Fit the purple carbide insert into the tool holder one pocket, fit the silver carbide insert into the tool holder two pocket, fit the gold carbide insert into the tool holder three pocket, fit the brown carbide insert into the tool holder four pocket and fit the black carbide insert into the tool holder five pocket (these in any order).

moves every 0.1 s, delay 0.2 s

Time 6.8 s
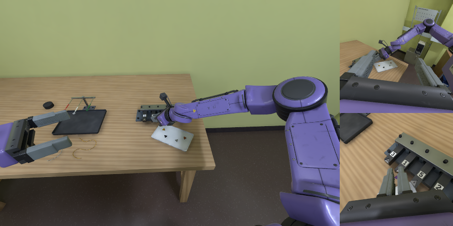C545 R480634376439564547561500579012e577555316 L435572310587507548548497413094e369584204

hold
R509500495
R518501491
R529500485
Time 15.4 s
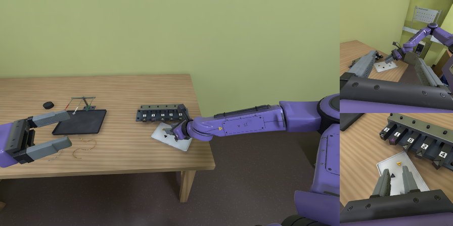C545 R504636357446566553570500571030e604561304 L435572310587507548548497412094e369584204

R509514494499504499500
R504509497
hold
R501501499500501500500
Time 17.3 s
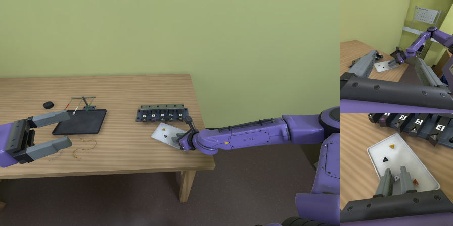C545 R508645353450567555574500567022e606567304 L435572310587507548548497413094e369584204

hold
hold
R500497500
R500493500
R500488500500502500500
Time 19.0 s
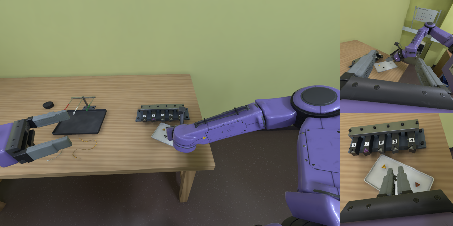C545 R506634361492567574599500511012e585559315 L435572310587507548548497413094e369584204

R494500513500524500500
R494501513500523500500
R494501512500520500500
R495501509500515500500
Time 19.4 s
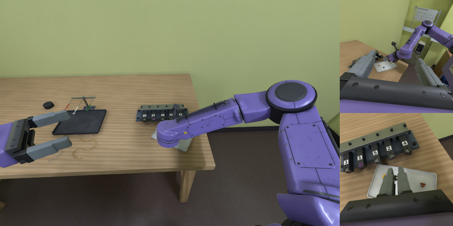C545 R504633365511567574599500486012e574559318 L435572310587507548548497413094e369584204

hold
R499500502
hold
hold
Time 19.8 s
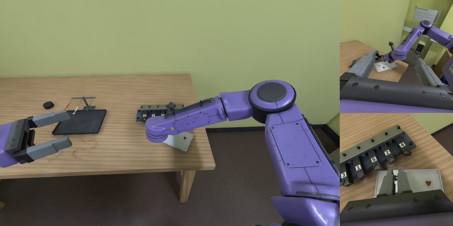C545 R502634368523567571595500469012e564559319 L435572310587507548548497413094e369584204

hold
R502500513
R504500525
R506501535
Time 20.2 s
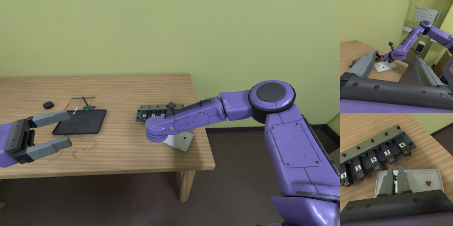C545 R502634368523567571595500469012e564560319 L435572310587507548548497413094e369584204

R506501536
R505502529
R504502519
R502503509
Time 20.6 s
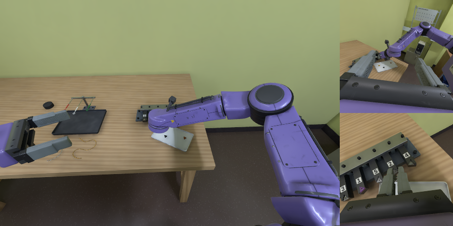C545 R504634380523567571595500469012e565563320 L435572310587507548548497413094e369584204

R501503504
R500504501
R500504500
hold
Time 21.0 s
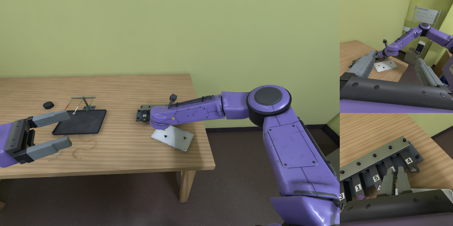C545 R505635382523567571595500469012e565564320 L435572310587507548548497413094e369584204

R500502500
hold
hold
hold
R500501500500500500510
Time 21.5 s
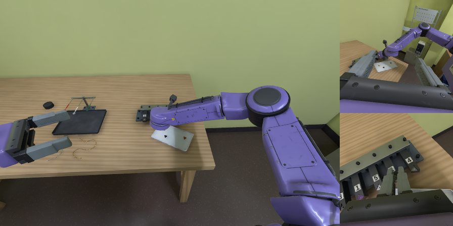C545 R504636383523567571595500469012e565564320 L435572310587507548548497413094e369584204

R500501500500500500507
R500501500
hold
R500499500
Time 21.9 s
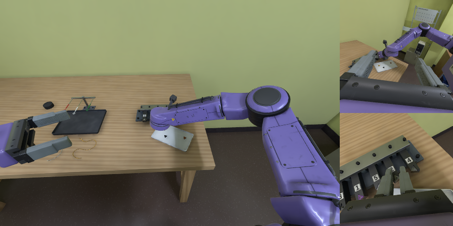C545 R505636382523566571595500469019e565564320 L435572310587507548548497413094e369584204

R500495500
R503493499
R508494497
R510499496
R507505497
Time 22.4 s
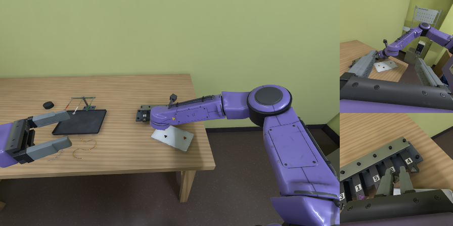C545 R506634382523567571595500469019e566563320 L435572310587507548548497413094e369584204

R503507499
hold
R500502500
hold
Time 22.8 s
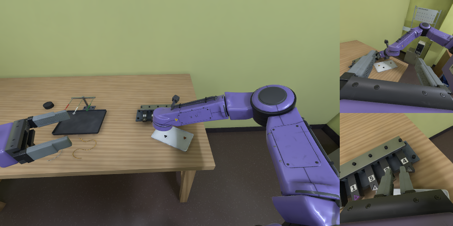C545 R507636381523566571595500469019e567563320 L435572310587507548548497413094e369584204

hold
R501498500499500499511
R499494499
R495491494500495500500
R490491488501490500500
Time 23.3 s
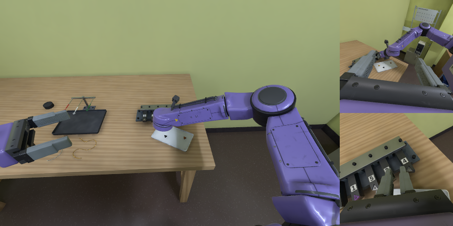C545 R507636381523567571595500469030e567563320 L435572310587507548548497412094e369584204

R486494485501485500500
R482497484501482500500
R479501486502479500500
R478503487502478500500
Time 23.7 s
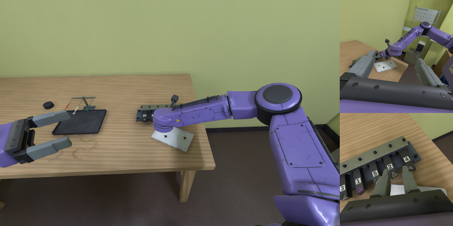C545 R504633378515566574598500481030e570561319 L435572310587507548548497412094e369584204

R479507488502478500500
R481510489501478501500
R484515491501478501500
R487518493501479501500
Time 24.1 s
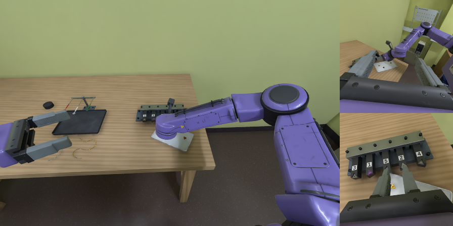C545 R497634373496564577600500506030e574563318 L435572310587507548548497412094e369584204

R491517495502481500500
R495514496502484500500
R498509497501489500500
hold
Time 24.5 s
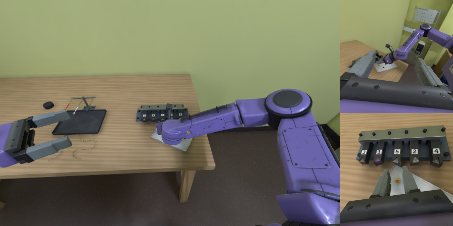C545 R492640371477563574596500529030e579567318 L435572310587507548548497413094e369584204

hold
hold
R500505500500500500492
R500510500
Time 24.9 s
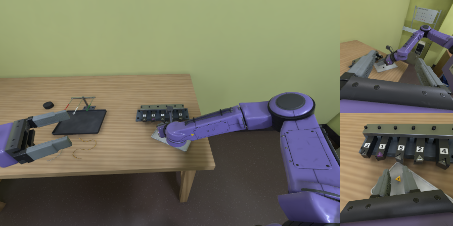C545 R492641370472563573593500536030e580567318 L435572310587507548548497413094e369584204

R500512500
R500509501
R500505501
R500502500
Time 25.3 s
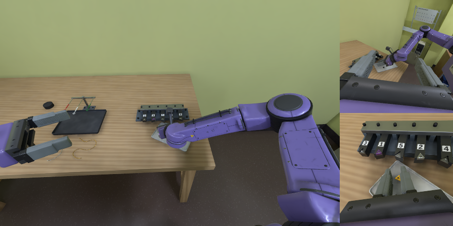C545 R492644370472563573593500536022e580569318 L435572310587507548548497413094e369584204

hold
hold
hold
R500500500500500500478
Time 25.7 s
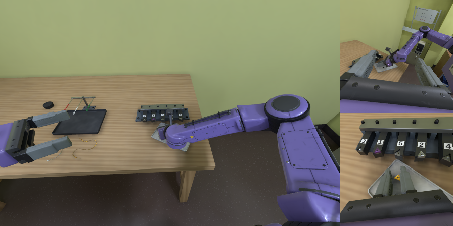C545 R492645370472563573593500536022e580570318 L435572310587507548548497413094e369584204

hold
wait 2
R500499500
R500495500
R499489500
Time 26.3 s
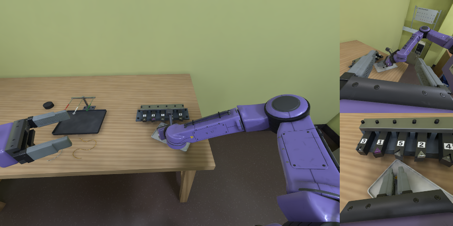C545 R492645370472563573593500536012e580570318 L435572310587507548548497413094e369584204

R496480501500499500500
R492473501500497500500
R483472503500495500500
R475477504500493500500
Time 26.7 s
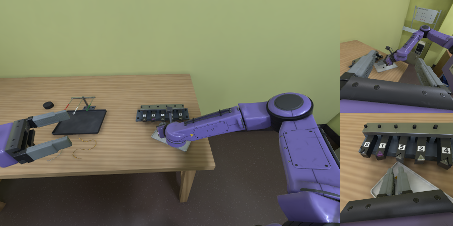C545 R491640371471562573593500537012e580567318 L435572310587507548548497413094e369584204

R468486506500492500500
R465492506500492501500
R465497506500492501500
R467499505500492501500
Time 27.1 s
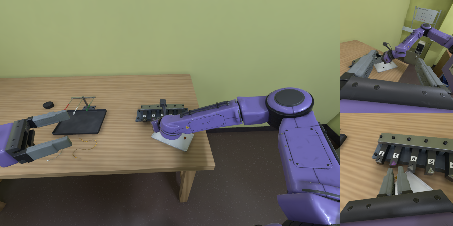C545 R481634373465563570589499545012e575564319 L435572310587507548548497413094e369584204

R474501504500493500500
R481501503500494500500
R490501501500496500500
hold
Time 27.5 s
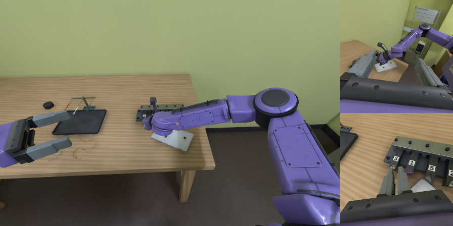C545 R472634374459563567585500552012e569566320 L435572310587507548548497413094e369584204

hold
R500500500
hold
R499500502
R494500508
